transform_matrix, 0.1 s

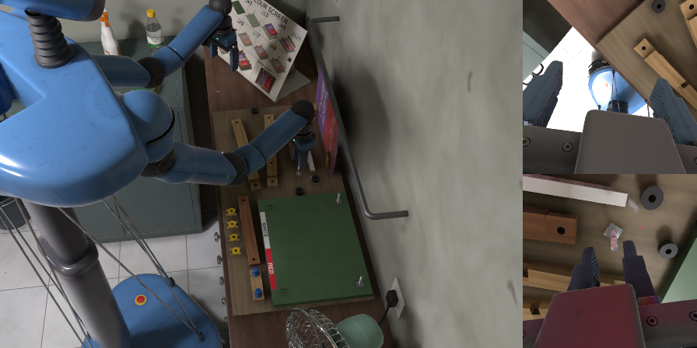R 639 -192 86, 0 0 -100, -32 -95 0, 28. L 682 215 250, 0 0 -100, 0 -100 0, 94. Base. Camera -343 -992 1547, 45 45 -77, 71 -71 0
right matrix: 0.949 -0.315 0.002 0.639 -0.315 -0.949 -0.004 -0.192 0.004 0.003 -1.000 0.086; gripper: 0.028
left matrix: 1.000 -0.001 0.000 0.682 -0.001 -1.000 0.000 0.215 0.000 0.000 -1.000 0.250; gripper: 0.094
base: 0.000 0.000 0.000

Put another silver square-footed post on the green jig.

right matrix: 0.957 -0.291 -0.002 0.637 -0.291 -0.957 0.001 -0.196 -0.002 0.000 -1.000 0.074
